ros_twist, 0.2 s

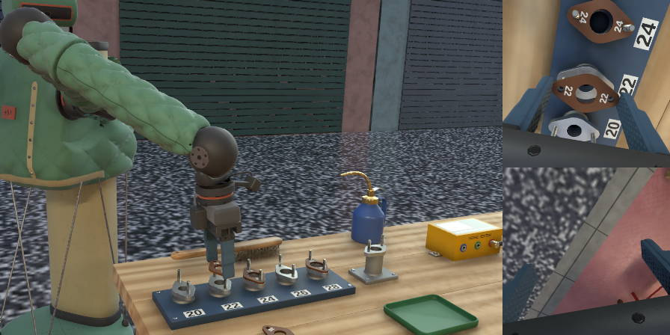R 538 75 332, 0 0 -100, 0 100 0, 110. L 639 892 74, -7 6 -100, 71 71 0, 69. Camera 1470 1233 454, -92 -32 -22, -34 94 4

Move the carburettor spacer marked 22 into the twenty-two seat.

right_twist: {linear: {x: 0.000, y: 0.001, z: 0.000}, angular: {x: 0.00, y: 0.00, z: 0.00}}
right_gripper: {position: 0.110}
left_twist: {linear: {x: -0.003, y: 0.003, z: -0.013}, angular: {x: 0.00, y: 0.00, z: 0.00}}
left_gripper: {position: 0.058}
